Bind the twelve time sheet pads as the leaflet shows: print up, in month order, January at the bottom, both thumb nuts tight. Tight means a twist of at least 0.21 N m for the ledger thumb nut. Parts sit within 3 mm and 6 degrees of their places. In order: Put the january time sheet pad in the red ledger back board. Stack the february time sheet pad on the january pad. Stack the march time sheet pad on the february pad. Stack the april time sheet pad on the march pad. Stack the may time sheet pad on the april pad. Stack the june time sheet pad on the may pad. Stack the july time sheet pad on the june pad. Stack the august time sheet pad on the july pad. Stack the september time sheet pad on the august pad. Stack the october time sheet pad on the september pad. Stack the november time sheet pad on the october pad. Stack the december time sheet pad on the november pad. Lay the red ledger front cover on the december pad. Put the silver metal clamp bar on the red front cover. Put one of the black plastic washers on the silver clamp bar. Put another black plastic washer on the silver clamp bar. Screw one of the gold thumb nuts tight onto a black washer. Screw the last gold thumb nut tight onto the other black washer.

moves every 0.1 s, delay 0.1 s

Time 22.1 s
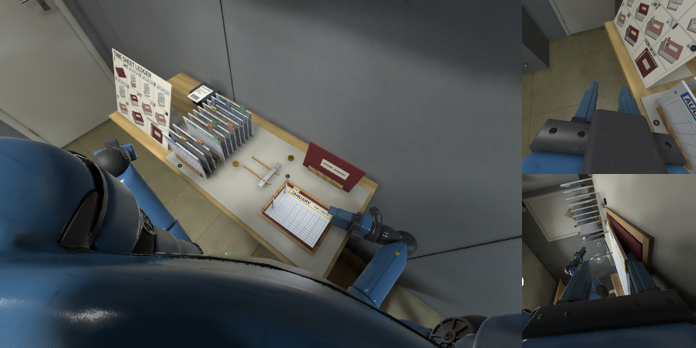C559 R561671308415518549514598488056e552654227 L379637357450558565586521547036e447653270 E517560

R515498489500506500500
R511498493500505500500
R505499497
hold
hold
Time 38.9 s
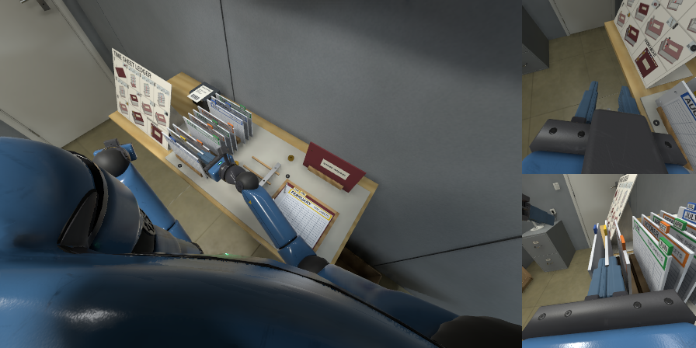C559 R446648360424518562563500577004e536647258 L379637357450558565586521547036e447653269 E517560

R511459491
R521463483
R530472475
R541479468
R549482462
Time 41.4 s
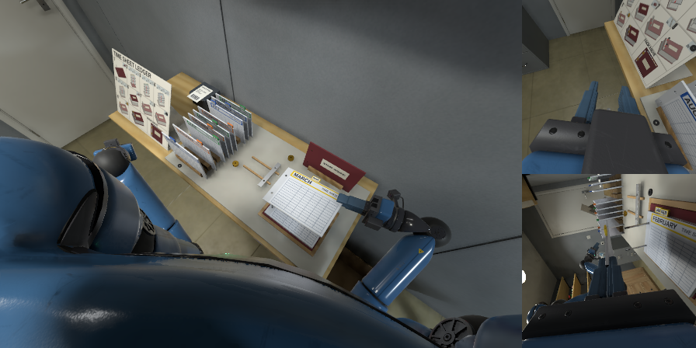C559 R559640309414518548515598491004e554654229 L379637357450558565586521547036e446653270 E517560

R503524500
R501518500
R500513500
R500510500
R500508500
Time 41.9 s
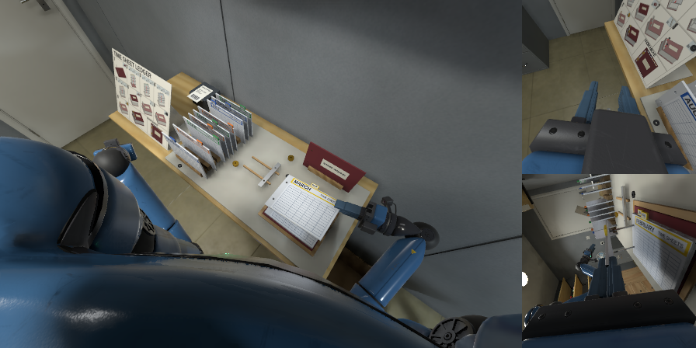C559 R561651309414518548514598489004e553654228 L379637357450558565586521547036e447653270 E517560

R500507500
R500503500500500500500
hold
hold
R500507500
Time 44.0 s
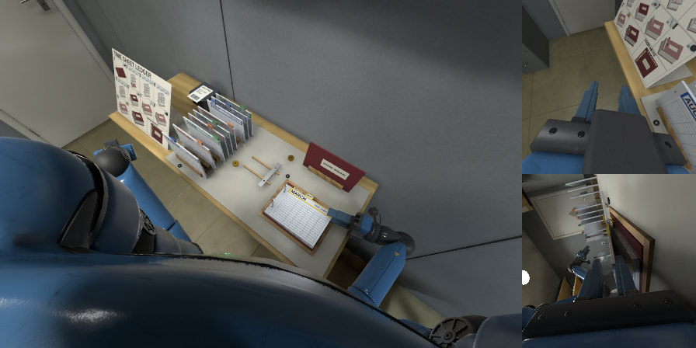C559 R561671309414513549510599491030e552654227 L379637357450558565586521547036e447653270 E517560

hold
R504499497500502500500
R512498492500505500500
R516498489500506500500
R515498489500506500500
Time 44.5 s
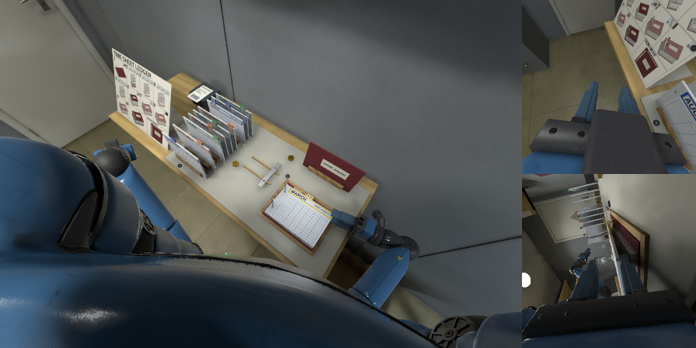C559 R564671306416513553510599491036e551654227 L379637357450558565586521547036e447653269 E517560

R511498492500505500500
hold
hold
hold
hold
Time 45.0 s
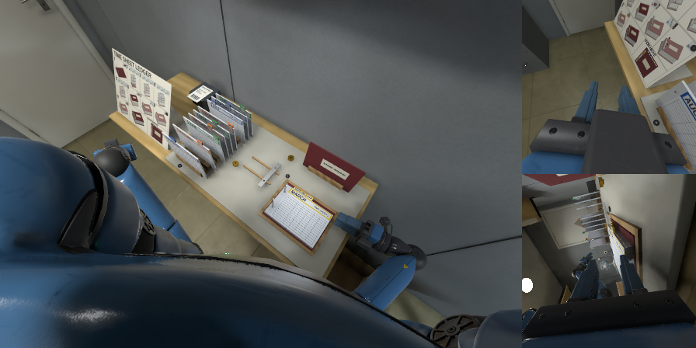C559 R568670304419513557509599490036e549653226 L379637357450558565586521547036e447653270 E517560

R501493500501500500481
R501485500
R501478501500500500500
R501471503
R502459505
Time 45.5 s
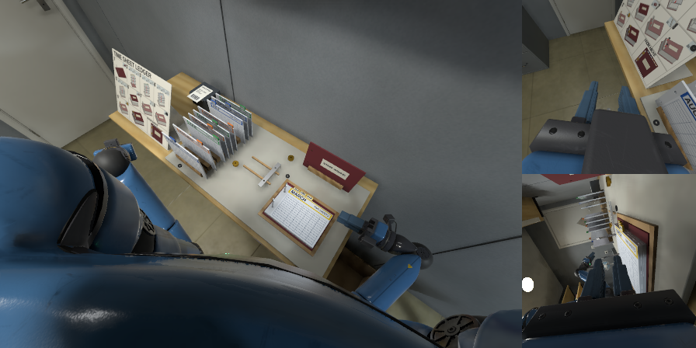C559 R568663304419513557509599491017e549653226 L379637357450558565586521547036e447653270 E517560

R500450509502500499500
R487452517507499495500
R473460525512498491500
R461474532516497488500
R453486537519497486500
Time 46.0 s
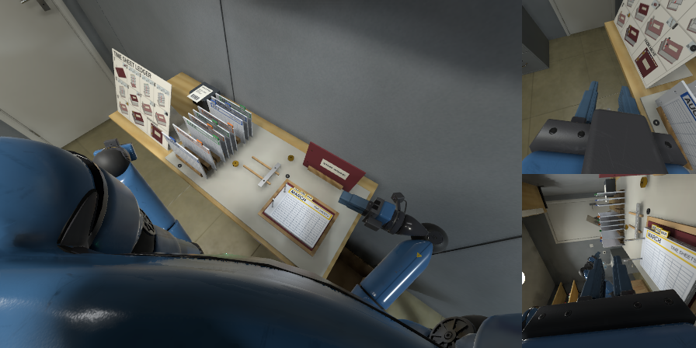C559 R561640314419515557520598503017e552654227 L379637357450558565586521547036e446653270 E517560

R448492539521497484500
R446494540522497483500
R445495540523497483500
R445496541523497484500
R445496541523497483500
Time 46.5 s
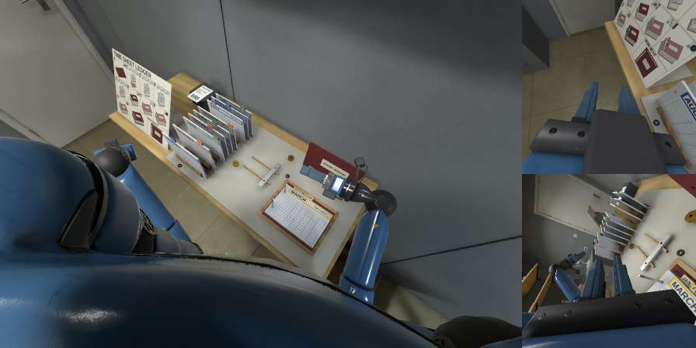C559 R532636336420517558546578541017e555654230 L379637357450558565586521547036e447653270 E517560

R445496541522498483500
R445496541522498483500
R445495540522497483500
R447495539522497483500
R450496537520497484500
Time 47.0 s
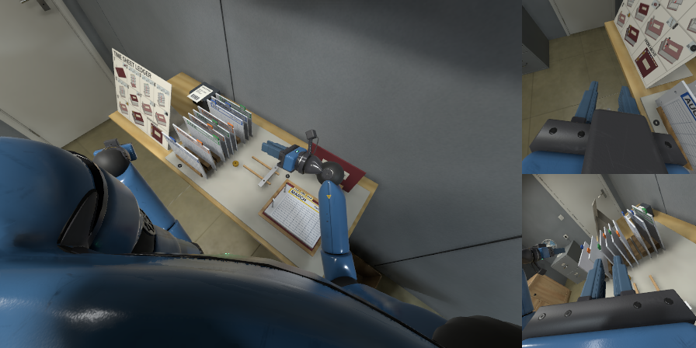C559 R502633359422517560562538569017e554652247 L379637357450558565586521547036e447653270 E517560

R456498533517498486500
R462500528515499489500
R465504526512499491500
R466510525508499493500
R470515523504499496500
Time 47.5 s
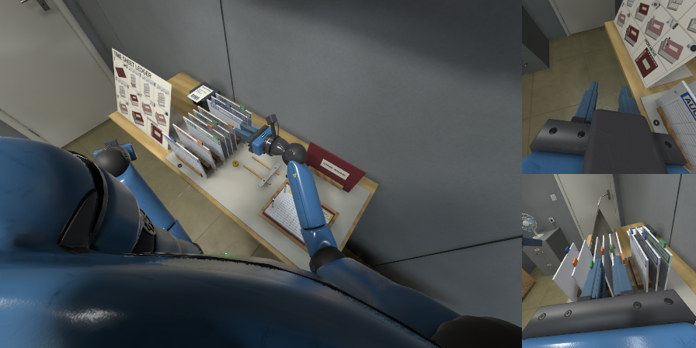C559 R480633376424517562564504577017e546647264 L379637357450558565586521547036e447653270 E517560

R475520519502500498500
R482521514
R488522509
R492522507
R493522506
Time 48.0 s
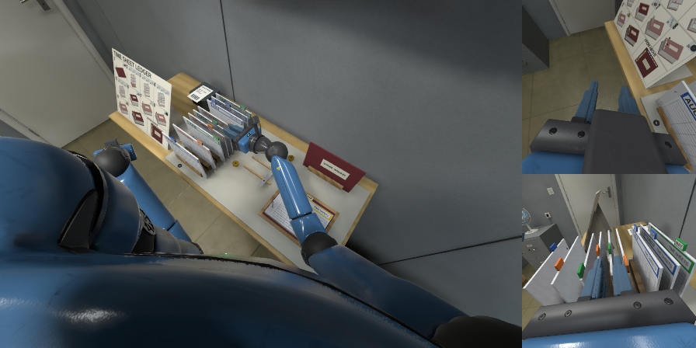C559 R469643384424517562563500577017e541642272 L379637357450558565586521547036e447653270 E517560

R494519505
R495515503
R497509501
hold
R501500500
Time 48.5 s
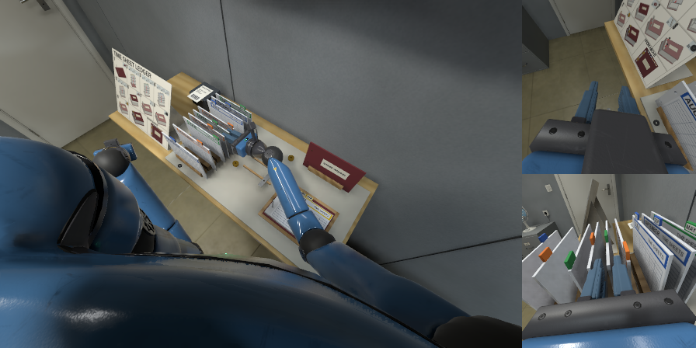C559 R467651386424517563564500577017e539640274 L379637357450558565586521547036e447653269 E517560

hold
hold
hold
R500500500500500500483
hold
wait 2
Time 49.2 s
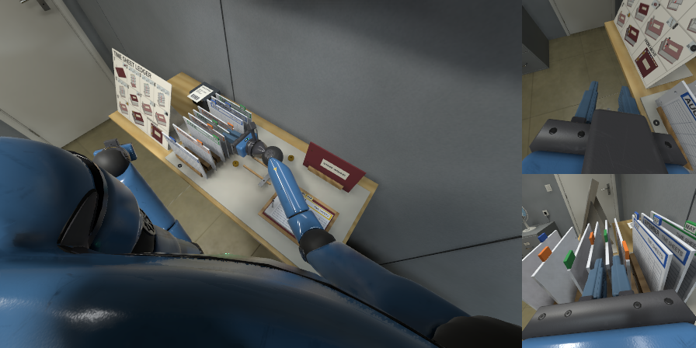C559 R467651386424518563564500577007e539640274 L379637357450558565586521547036e447653270 E517560

hold
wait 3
R501490499
R503479497
R506467495
R510460491
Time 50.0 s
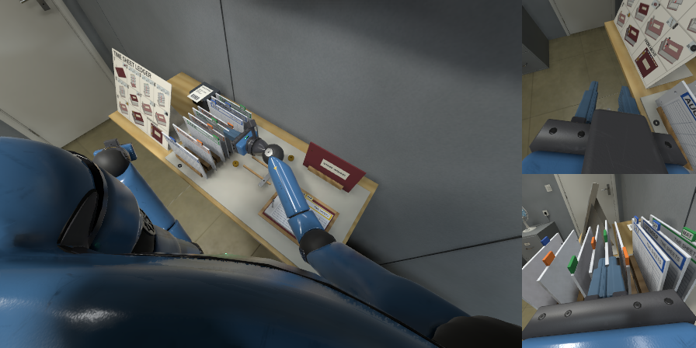C559 R468647386424518563564500577004e539641274 L379637357450558565586521547036e447653269 E517560

R520462483
R531471475
R541479468
R548482462
R552483458
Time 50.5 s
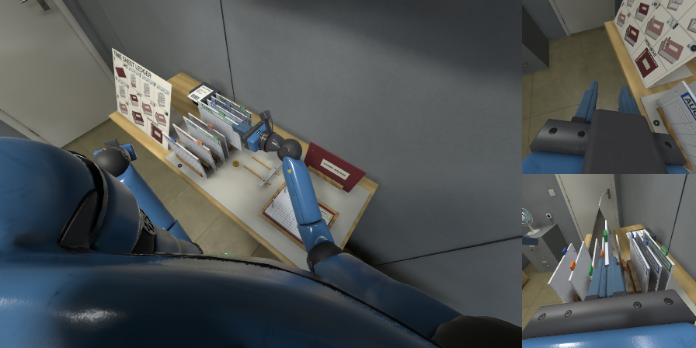C559 R481630375424519563564500577004e546646265 L379637357450558565586521547036e447653269 E517560

R553483457
R548485460
R544488464499500502500
R540493468493500506500
R538498470487501509500
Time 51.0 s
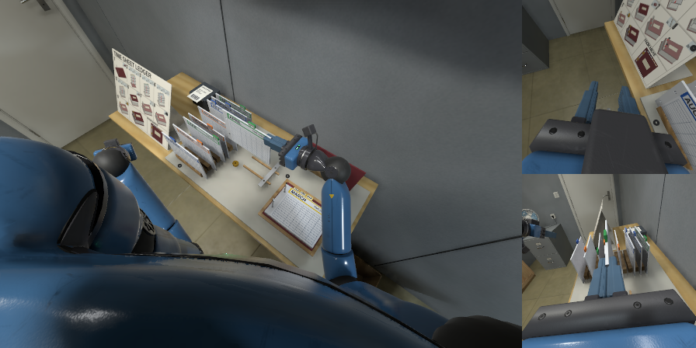C559 R508622352424518563564501577004e555652247 L379637357450558565586521547036e447653270 E517560

R536505471481502514500
R535510472475503518500
R536511471472503519500
R537511470471503520500
R537512470471503520500
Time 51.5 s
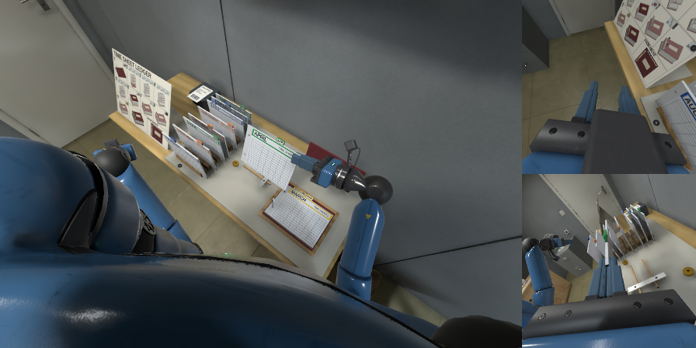C559 R528625336421521558560546565004e557654235 L379637357450558565586521547036e447653270 E517560

R537512471471503520500
R537512471471503520500
R537511471471503520500
R535511472472503519500
R532511474475503518500
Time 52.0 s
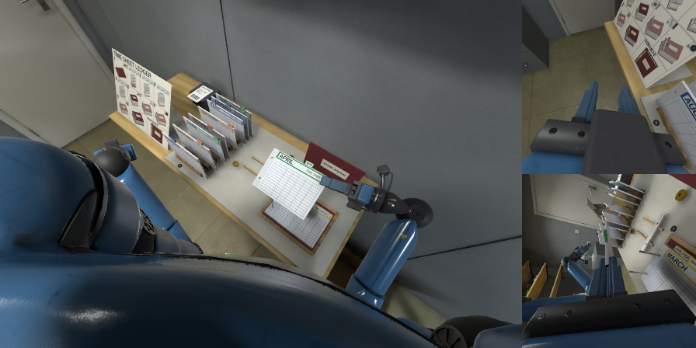C559 R549631319417521551536590522004e555654230 L379637357450558565586521547036e447653270 E517560

R525516480480502514500
R518522486486501510500
R510526492492501506500
R504527496496500503500
R501523499
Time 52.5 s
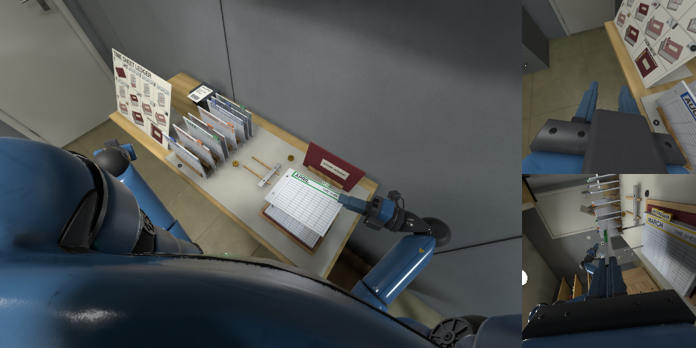C559 R560642309414518548515598490004e554654229 L379637357450558565586521547036e446653270 E517560

R501518500500500501500
R500513500
R500509500
R500507500
R500506500
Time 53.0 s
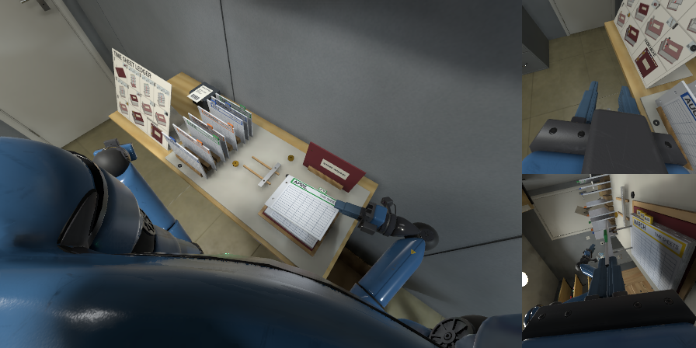C559 R561651309414517548514598489004e553654228 L379637357450558565586521547036e447653270 E517560

R500504500
hold
hold
hold
R500506499501500502500
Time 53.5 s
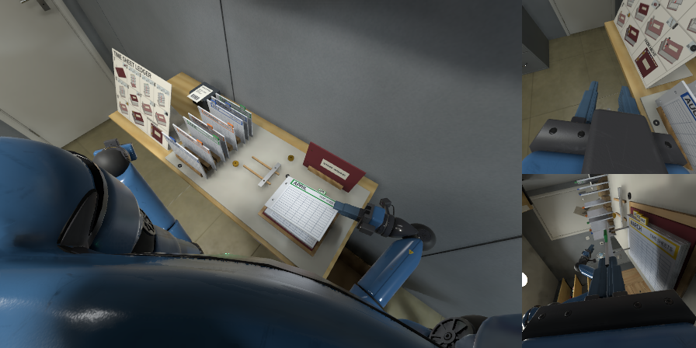C559 R561653309414518548514598489004e553654228 L379637357450558565586521547036e447653270 E517560

R500515499
R500521499501500502500
R500523500501500502500
R500524499502500502500
R501524499502500502500
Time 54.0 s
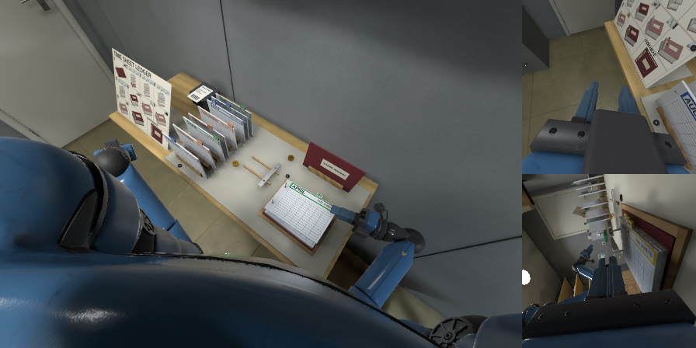C559 R561663309414513548511599491004e552654227 L379637357450558565586521547036e447653270 E517560

R500521500501500502500
R500515500
R500507500500500501500
hold
hold
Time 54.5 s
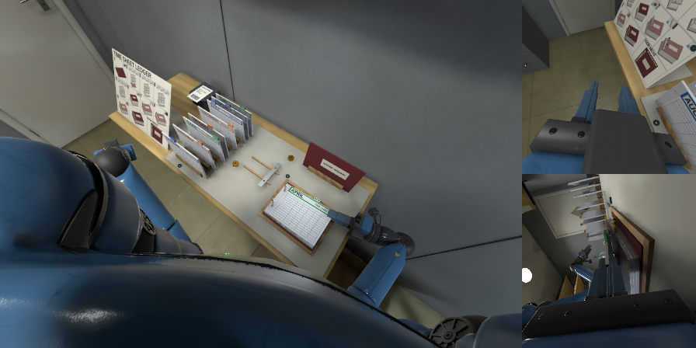C559 R561671308413511549508599493004e553654227 L379637357450558565586521547036e447653270 E517560

R500500499500500500513
hold
hold
R500499500
hold
hold
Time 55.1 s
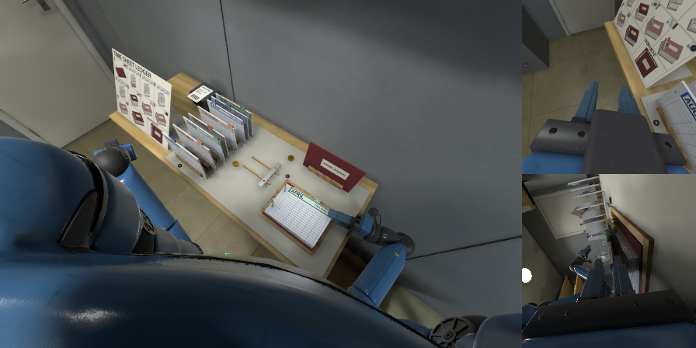C559 R561671308413511549508599493017e553654227 L379637357450558565586521547036e447653270 E517560

R501499499
R507499495500503500500
R514497491500506500500
R516491490500507500500
R515484492500506500500
R510473497
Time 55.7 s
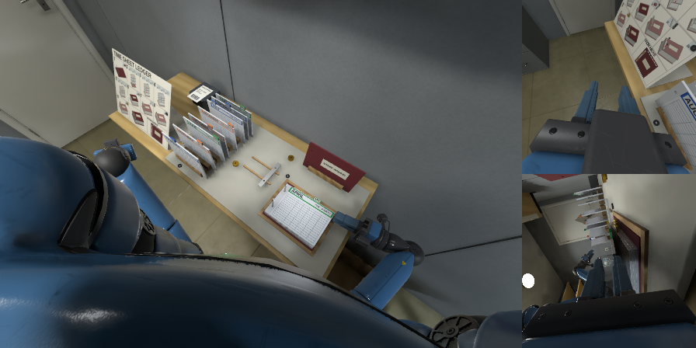C559 R567668305418511556508599492017e550654226 L379637357450558565586521547036e447653270 E517560

R505462502501501500500
R501451509502500499500
R496446515504499497500
R486452527509499493500
R475463539514498490500
